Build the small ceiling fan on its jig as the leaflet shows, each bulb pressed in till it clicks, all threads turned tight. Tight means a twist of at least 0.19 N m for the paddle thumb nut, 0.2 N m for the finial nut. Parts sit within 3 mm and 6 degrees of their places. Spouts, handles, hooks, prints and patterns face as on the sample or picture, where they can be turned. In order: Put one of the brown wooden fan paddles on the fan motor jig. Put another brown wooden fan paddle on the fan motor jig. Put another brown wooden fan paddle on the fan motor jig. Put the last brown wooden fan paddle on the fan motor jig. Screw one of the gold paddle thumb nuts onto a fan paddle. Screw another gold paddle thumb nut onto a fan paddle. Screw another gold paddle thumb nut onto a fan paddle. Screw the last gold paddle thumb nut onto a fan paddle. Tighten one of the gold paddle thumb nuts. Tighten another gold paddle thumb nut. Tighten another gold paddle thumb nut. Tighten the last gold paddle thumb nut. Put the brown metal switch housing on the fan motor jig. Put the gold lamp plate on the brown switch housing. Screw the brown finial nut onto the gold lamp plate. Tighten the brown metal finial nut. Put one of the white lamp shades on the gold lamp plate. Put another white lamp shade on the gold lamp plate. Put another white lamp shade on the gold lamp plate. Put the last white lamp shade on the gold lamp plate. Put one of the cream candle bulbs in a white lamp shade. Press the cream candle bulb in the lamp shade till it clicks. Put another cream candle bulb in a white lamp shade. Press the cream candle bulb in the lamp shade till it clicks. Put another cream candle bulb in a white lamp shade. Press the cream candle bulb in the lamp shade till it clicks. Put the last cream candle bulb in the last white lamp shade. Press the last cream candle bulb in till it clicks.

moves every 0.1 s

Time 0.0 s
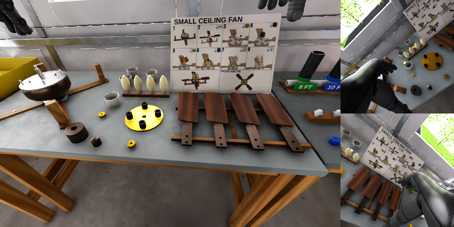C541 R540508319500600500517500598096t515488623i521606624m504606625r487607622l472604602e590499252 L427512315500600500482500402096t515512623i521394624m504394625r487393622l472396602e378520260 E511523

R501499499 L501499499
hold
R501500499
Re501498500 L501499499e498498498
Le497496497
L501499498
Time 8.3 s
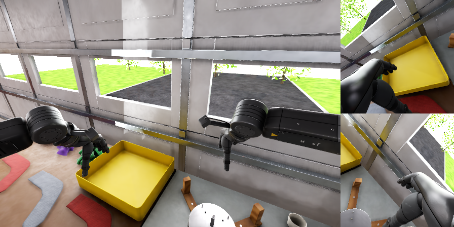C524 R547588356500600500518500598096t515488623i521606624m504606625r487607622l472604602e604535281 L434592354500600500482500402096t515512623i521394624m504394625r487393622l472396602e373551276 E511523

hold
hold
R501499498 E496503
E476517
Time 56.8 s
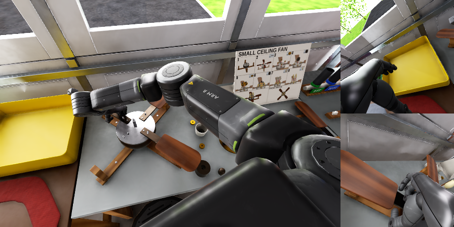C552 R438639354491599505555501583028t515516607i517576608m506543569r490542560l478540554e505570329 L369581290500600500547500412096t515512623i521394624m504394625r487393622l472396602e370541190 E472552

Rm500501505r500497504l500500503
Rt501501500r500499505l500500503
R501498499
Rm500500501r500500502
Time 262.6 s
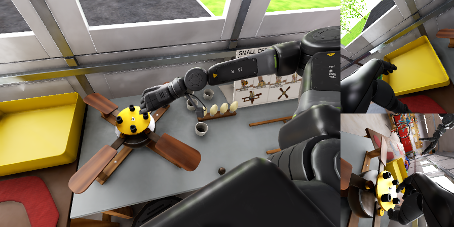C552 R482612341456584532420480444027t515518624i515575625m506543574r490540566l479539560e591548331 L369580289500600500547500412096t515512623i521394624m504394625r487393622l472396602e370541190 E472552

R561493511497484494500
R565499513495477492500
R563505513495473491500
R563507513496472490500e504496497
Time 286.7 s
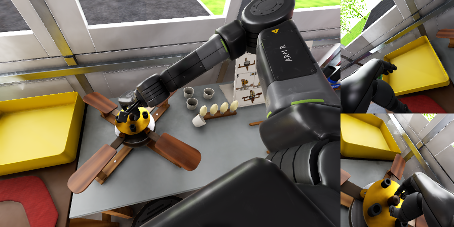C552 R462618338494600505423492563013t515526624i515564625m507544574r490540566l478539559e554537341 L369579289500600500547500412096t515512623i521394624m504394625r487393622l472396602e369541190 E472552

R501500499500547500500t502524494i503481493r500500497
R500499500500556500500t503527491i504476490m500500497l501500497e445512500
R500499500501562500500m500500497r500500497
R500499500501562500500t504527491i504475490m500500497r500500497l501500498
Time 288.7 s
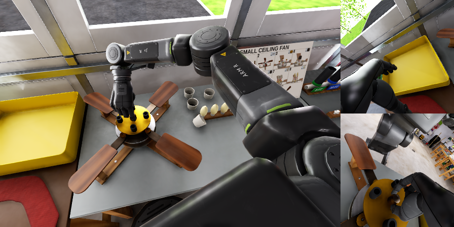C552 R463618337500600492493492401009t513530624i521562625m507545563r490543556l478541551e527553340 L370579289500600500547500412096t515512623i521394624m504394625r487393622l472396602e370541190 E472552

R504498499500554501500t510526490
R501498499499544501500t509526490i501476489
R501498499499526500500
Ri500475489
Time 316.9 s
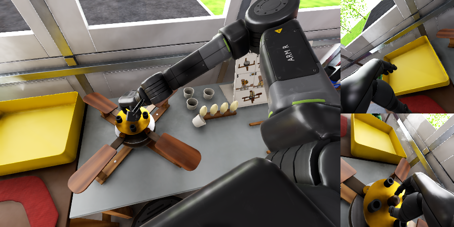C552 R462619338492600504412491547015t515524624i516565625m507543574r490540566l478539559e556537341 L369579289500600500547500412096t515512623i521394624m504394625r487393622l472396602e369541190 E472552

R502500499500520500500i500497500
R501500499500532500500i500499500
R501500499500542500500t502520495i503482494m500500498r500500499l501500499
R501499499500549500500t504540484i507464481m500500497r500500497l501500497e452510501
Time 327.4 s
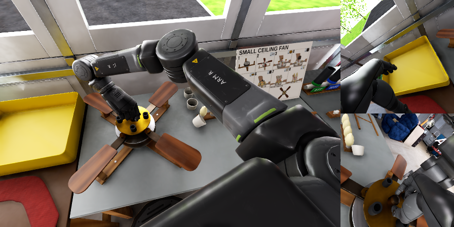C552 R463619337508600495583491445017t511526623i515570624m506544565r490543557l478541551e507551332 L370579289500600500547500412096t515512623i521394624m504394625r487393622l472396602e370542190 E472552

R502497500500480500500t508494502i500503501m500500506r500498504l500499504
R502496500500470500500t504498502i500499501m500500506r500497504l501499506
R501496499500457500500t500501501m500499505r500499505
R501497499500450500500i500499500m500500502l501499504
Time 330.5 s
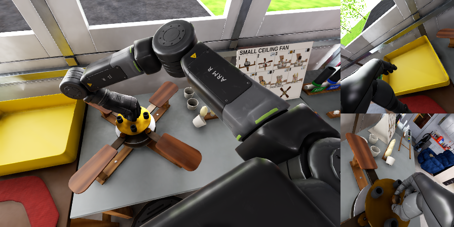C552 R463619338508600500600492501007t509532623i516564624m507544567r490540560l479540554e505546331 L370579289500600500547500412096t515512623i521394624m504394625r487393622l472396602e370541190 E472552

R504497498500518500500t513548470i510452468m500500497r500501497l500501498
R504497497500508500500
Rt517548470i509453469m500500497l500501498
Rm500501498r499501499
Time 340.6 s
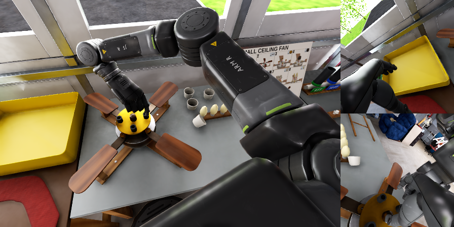C552 R473607338506600495578492438047t515505624i515589626m506544574r490540566l479539560e520541338 L370579289500600500547500412096t515512623i521394624m504394625r487393622l472396602e370542190 E472552

R558522505501533501500
R559527505501536501500
R558530504501537501500
R558530504502537501500
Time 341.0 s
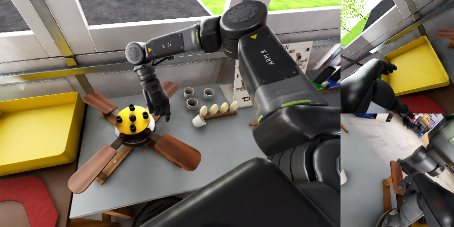C552 R494616340502600495542495409047t515505624i515589626m506544574r490540566l479539560e547542342 L369579289500600500547500412096t515512623i521394624m504394625r487393622l472396602e369542190 E472552

R558531504502538501500
R558531504502537501500
R557530504502536500500
R555529504502534500500
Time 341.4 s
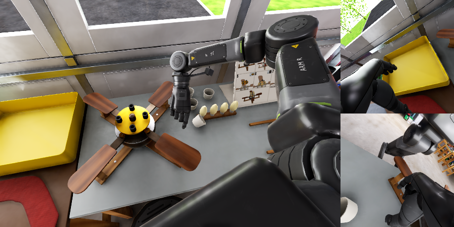C552 R516629342500600498492498400047t515505624i515589626m506544574r490540566l479539560e575547338 L369579289500600500547500412096t515512623i521394624m504394625r487393622l472396602e369542190 E472552

R549526503502530500500
R542522503501524500500
R531516502501515500500
R523512502500507499500
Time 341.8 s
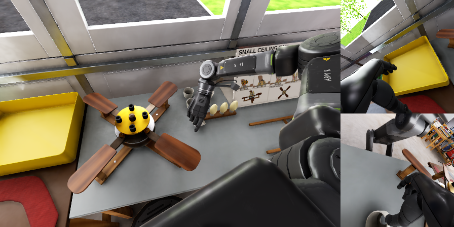C552 R533638343499600500459499409047t515505624i515589626m506544574r490540566l479539560e592551329 L369579289500600500547500412096t515512623i521394624m504394625r487393622l472396602e369542190 E472552

R513506501500502499500
hold
R501500500
hold
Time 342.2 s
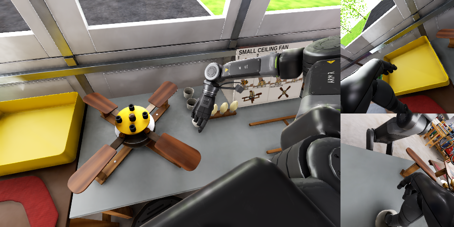C552 R537640344500600499457500410047t515505624i515589626m506544574r490540566l479539560e594552328 L369579289500600500547500412096t515512623i521394624m504394625r487393622l472396602e369542190 E472552

hold
hold
hold
R498499500
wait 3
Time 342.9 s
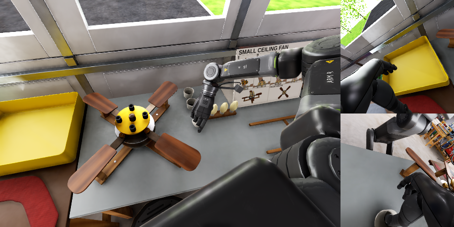C552 R536640344500600500458500409047t515505624i515589626m506544574r490540566l479539560e594552328 L369579289500600500547500412096t515512623i521394624m504394625r487393622l472396602e369542190 E472552

R502499503503492500500t500499500i500501500
R504499505506484501500
R504499506510476501500
R505499504513471502500
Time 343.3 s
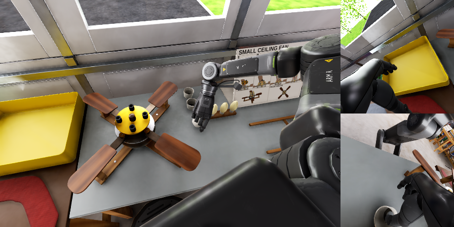C552 R537640346499600507474506404048t515504624i515590626m506544574r490540566l479539560e593551329 L369579289500600500547500412096t515512623i521394624m504394625r487393622l472396602e369542190 E472552

R505498504514468503500e504499497
R506498504514468505500e508502494
R506499505514469506500e513499491
R506500505514469508500
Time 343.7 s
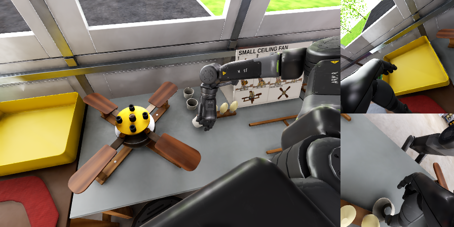C552 R539640348486596523516525404048t515504624i515590626m506544574r490540566l479539560e595551327 L369579289500600500547500412096t515512623i521394624m504394625r487393622l472396602e369542190 E472552

R507500505513468509500
R507499506512468511500
R507499507510469512500
R507500507509469512500
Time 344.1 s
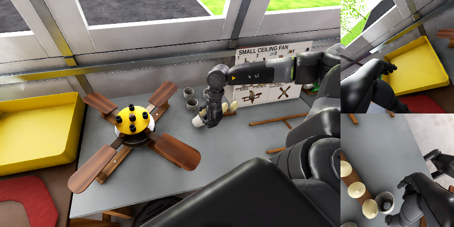C552 R540639351462588527548544424048t515504624i515590626m506544574r490540566l479539560e602551321 L369579289500600500547500412096t515512623i521394624m504394625r487393622l472396602e369542190 E472552

R507500508508468513500
R507501508506470513500
R506500509504474512500
R505500508503481509500
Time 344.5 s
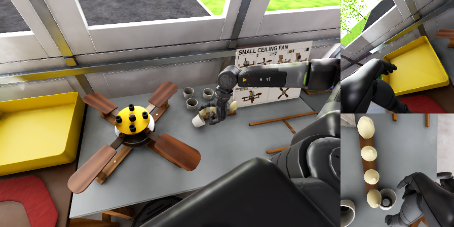C552 R542639354439578514564559452048t515504624i515590626m506544574r490540566l479539560e608552315 L369579289500600500547500412096t515512623i521394624m504394625r487393622l472396602e369542190 E472552

R503499505502489505500
hold
hold
R499499500500500500500
hold
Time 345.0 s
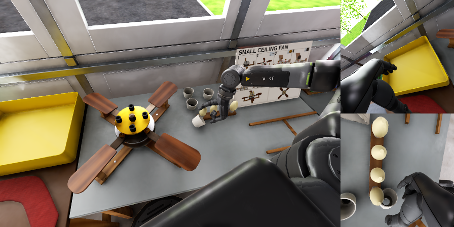C552 R542639355434575509566563459048t515504624i515590626m506544574r490540566l479539560e609552314 L369579289500600500547500412096t515512623i521394624m504394625r487393622l472396602e369542190 E472552

R500500500
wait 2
R497507500
R494515500500500501500
R492521501
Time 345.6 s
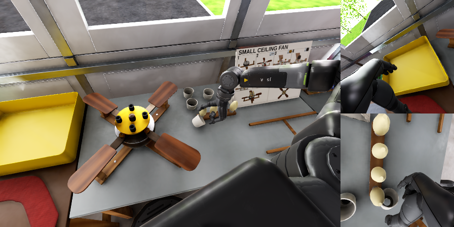C552 R541642355434574509565564459048t515504624i515590626m506544574r490540566l479539560e608553316 L369579289500600500547500412096t515512623i521394624m504394625r487393622l472396602e369542190 E472552

R492521501500500501500e488500513
R493517501e489501511
R495512501
hold
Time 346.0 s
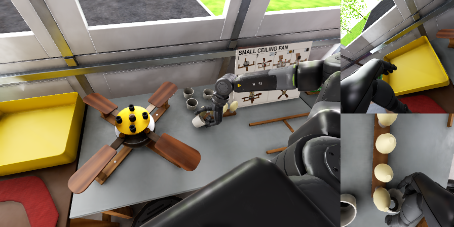C552 R539650355433574509565564459048t515504624i515590626m506544574r490540566l479539560e604554320 L369579289500600500547500412096t515512623i521394624m504394625r487393622l472396602e369542190 E472552

R499502500
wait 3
Rt500506500i500495500
Rt500511500i500490500
Ri500489500
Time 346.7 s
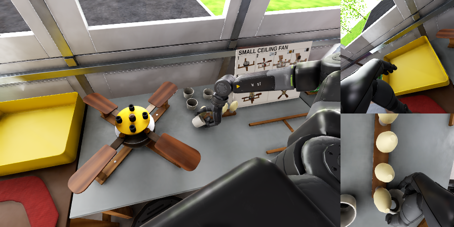C552 R538650355433574509565564459041t515509624i515585626m506544574r490540566l479539560e603554320 L369579289500600500547500412096t515512623i521394624m504394625r487393622l472396602e369542190 E472552

Rt500504500i500497500
Rt500508499i501493499m500500497r500500498l500501498
Rt501514499i502488499r500500497l501500497
R500492500i501487499m500500497l501500497
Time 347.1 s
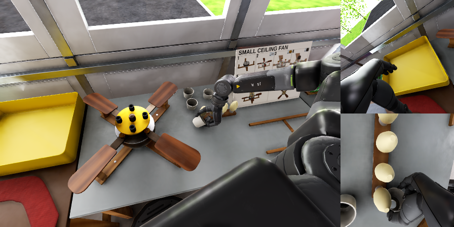C552 R538650355433574509565564459033t515514624i515581625m506544572r490540564l479539558e603554320 L369579289500600500547500412096t515512623i521394624m504394625r487393622l472396602e369542190 E472552

R500480500t501515498i501485498m500500497r500500497l501500498
R498463499m500500497r500500497l500500498
R495448498500501500500i501485498m500500497l500500498
R489442497500505497500m500500497r500500497l500500498
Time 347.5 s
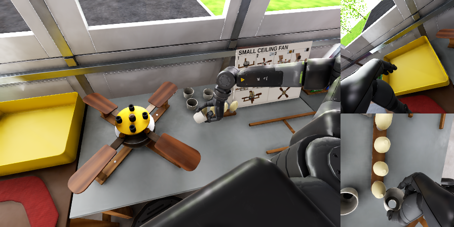C552 R538638355433574510565564459032t515515624i515580625m506544569r490540561l479539555e607552316 L369579289500600500547500412096t515512623i521394624m504394625r487393622l472396602e369542190 E472552

R479447494501513491500
R467456491501521485500t500515498m500500497r500501497l500501498e477484522
R457463489500527481500e459479537
R451468488498530479500m500500497l500501498e441474545
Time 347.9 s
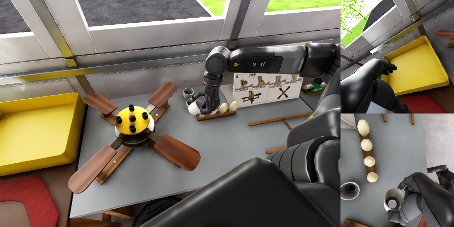C552 R527620353451583525563554444033t515515624i515580625m506544565r490541558l479540553e600547323 L369579289500600500547500412096t515512623i521394624m504394625r487393622l472396602e368542190 E472552

R449474487496531479500m500501498r500501498e429476544
R447477488495531479500e420479539
R447481489493531480500e418483530
R446482489492531481500t501515498r499502499l500501499
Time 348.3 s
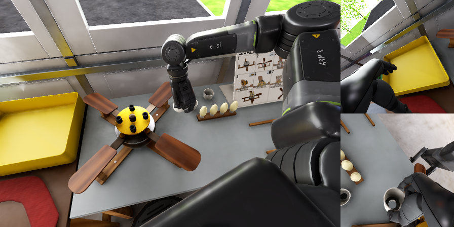C552 R509611348489594531546533418033t515515624i515580625m506545563r490541556l478541551e571538338 L369579289500600500547500412096t515512623i521394624m504394625r487393622l472396602e369542190 E472552

R447483489490531481500
R447483489488531483500
R447485490487531484500
R451487491488527487500
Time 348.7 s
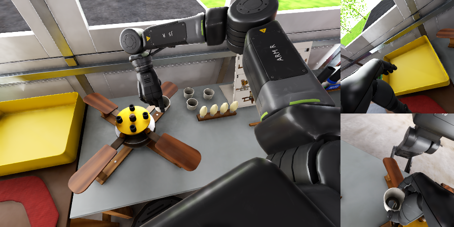C552 R489605343523596513513511401033t515515624i515580625m506545563r490543556l478542551e542538342 L369579289500600500547500412096t515512623i521394624m504394625r487393622l472396602e369542190 E472552

R456491491490521490500
R467498493493513494500
R480508496497506498500
R492511498
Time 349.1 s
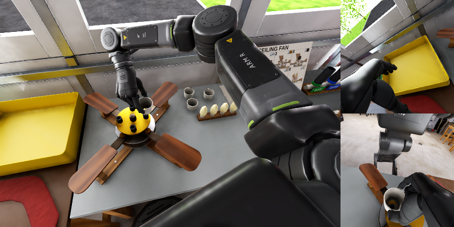C552 R475604340535594497492499400033t515515624i515580625m506545563r490543556l478542551e526543340 L370580289500600500547500412096t515512623i521394624m504394625r487393622l472396602e370542190 E472552

R498507499
hold
hold
R502499500
hold
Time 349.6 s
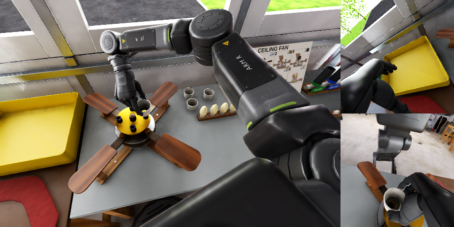C552 R474606340534594497493500400033t515515624i515580625m506545563r490543556l478542551e525544340 L369579289500600500547500412096t515512623i521394624m504394625r487393622l472396602e370542190 E472552

hold
R502499500
R503499500
hold
hold
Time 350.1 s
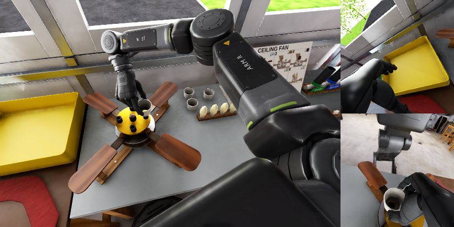C552 R475606340534594497493500400033t515515624i515580625m506545563r490543556l478542551e526544340 L369579289500600500547500412096t515512623i521394624m504394625r487393622l472396602e369542190 E472552

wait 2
R501500500499500499500
R501502500498500498500
R501504500497500498500
R500504500497500498500
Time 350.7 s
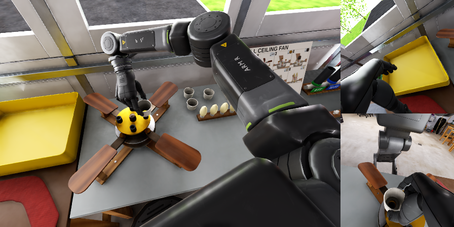C552 R475607340536593495492498400033t515515624i515580625m506545563r490543556l478542551e524545339 L369579289500600500547500412096t515512623i521394624m504394625r487393622l472396602e369542190 E472552

R501503500
R501502500
R502502500
R502502500
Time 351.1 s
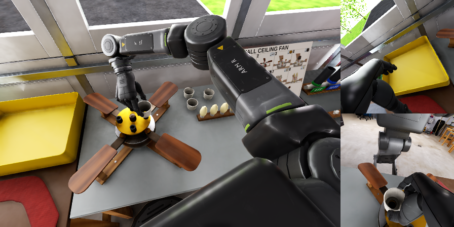C552 R474608340537593494492496400033t515515624i515580625m506545563r490543556l478542551e523547339 L369579289500600500547500412096t515512623i521394624m504394625r487393622l472396602e370542190 E472552

R501503500
R501504500
R501505499
R502505499
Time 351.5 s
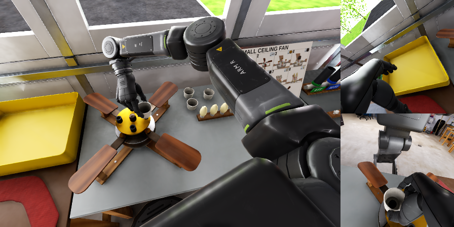C552 R474610340537593494492496400033t515515624i515580625m506545563r490543556l478542551e522548339 L369579289500600500547500412096t515512623i521394624m504394625r487393622l472396602e370542190 E472552

R502505499
R502505499
R501505500
R501504500
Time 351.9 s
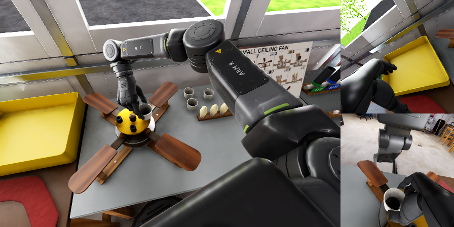C552 R475613340537593494492496400033t515515624i515580625m506545563r490543556l478542551e522549339 L369579289500600500547500412096t515512623i521394624m504394625r487393622l472396602e369542190 E472552

R501504500
R501503499
hold
hold
Rt500512499i501488499
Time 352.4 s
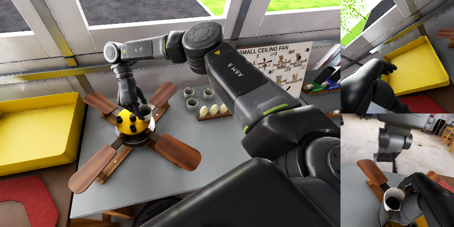C552 R474614340537593494492496400033t515514624i515580625m506545563r490543556l478542551e522550339 L369579289500600500547500412096t515512623i521394624m504394625r487393622l472396602e369542190 E472552

Rt500505500i500496500
Rt500499500i500501500
Rt500499500i500501500
Rt500499500i500502500
R502499500t500498500i500502500
Rt500494500i500505500m500500501r500499501l500500501
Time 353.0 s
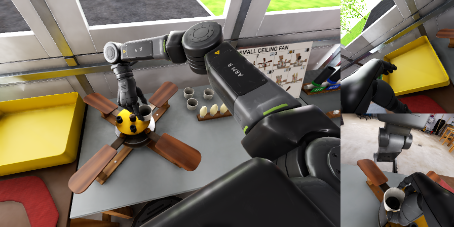C552 R474614340537593494492496400037t515512625i515583625m506545563r490543556l478542551e522550339 L369579289500600500547500412096t515512623i521394624m504394625r487393622l472396602e370542190 E472552

Rt500492500i500507500m500499505r500498504l500499504
Ri500505500m500498507l501497504
Rm500499508r500499507l501499504
Rm500500506r500499505
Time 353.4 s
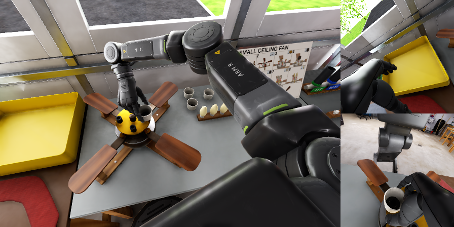C552 R475614340537593494492496400046t515505625i515589625m506543570r490541560l478540555e522550339 L369579289500600500547500412096t515512623i521394624m504394625r487393622l472396602e370542190 E472552

Rr500500504l500500502
Rm500500502r500500502l500500502
Rr500500502
Rl500500502
hold
R501497499r500500501l501500501
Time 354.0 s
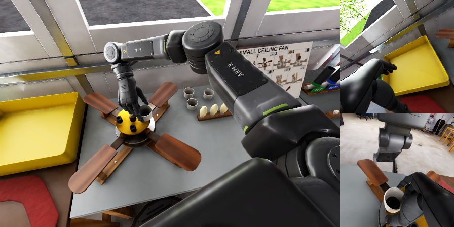C552 R475614340537593494492496400047t515504624i515589625m506543574r490540566l478540559e522550339 L369579289500600500547500412096t515512623i521394624m504394625r487393622l472396602e370542190 E472552

R501486499
R503473501l501499501
R513466509500502501500
R526470518500506502500
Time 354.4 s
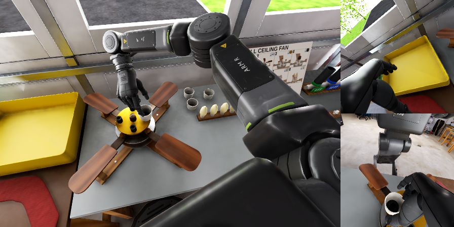C552 R477604342536593493491496400047t515504624i515589625m506543574r490540566l479539560e525546340 L369580289500600500547500412096t515512623i521394624m504394625r487393622l472396602e370542190 E472552

R539487528501512505500e543490509
R546508534502518508500e555499508
R549524536503522509500e559507507
R549530535504524509500
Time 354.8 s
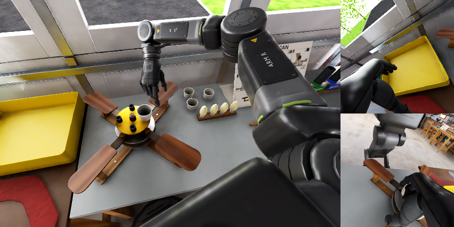C552 R493608355524596489467497406047t515504624i515589625m506543574r490540566l479539560e544544342 L369579289500600500547500412096t515512623i521394624m504394625r487393622l472396602e369542190 E472552

R547531534505524509500
R547532534506524509500
R547531533507524508500
R547532533507524508500
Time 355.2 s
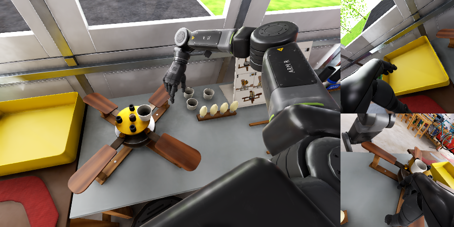C552 R511621368510599491438499421047t515504624i515589625m506543574r490540566l479539560e564550341 L369579289500600500547500412096t515512623i521394624m504394625r487393622l472396602e369542190 E472552

R545532532508523507500
R542532530508522506500
R535529525507517504500
R528527520505512503500
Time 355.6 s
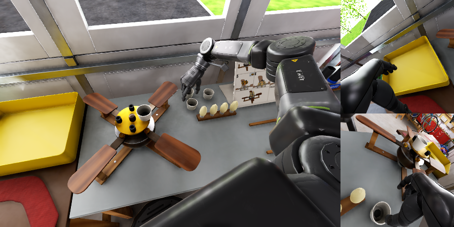C552 R525633380501600498420500440047t515504624i515589625m506543574r490540566l479539560e577556337 L369579289500600500547500412096t515512623i521394624m504394625r487393622l472396602e369542190 E472552

R517523512
R509521506
R502513501
R500505500
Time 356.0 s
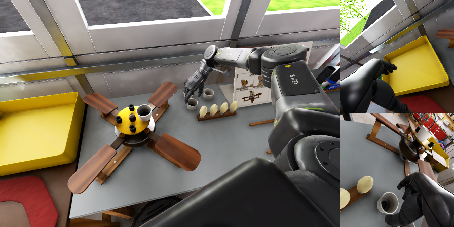C552 R529641383500600500418500443047t515504624i515589625m506543574r490540566l479539560e576561337 L369579289500600500547500412096t515512623i521394624m504394625r487393622l472396602e369542190 E472552

hold
hold
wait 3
R499498499
hold
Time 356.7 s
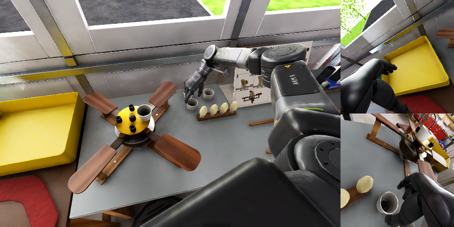C552 R529641383500600500418500443047t515504624i515589625m506543574r490540566l479539560e576561337 L369579289500600500547500412096t515512623i521394624m504394625r487393622l472396602e369542190 E472552

hold
R500499499
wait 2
R500507499
R500514498
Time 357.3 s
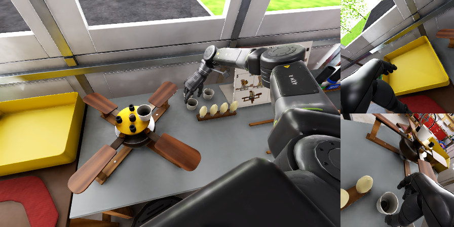C552 R529642383500600500418500443047t515504624i515589625m506543574r490540566l479539560e575562337 L369579289500600500547500412096t515512623i521394624m504394625r487393622l472396602e369542190 E472552

R500518498
R501516500
R501513500
R501509499
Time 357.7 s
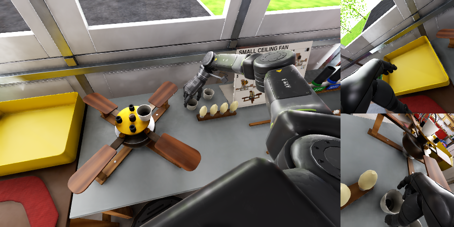C552 R529649382500600500418500443047t515504624i515589625m506543574r490540566l479539560e573566337 L369579289500600500547500412096t515512623i521394624m504394625r487393622l472396602e369542190 E472552

R500504499
R500501499
hold
hold
Rt499505500i500494500
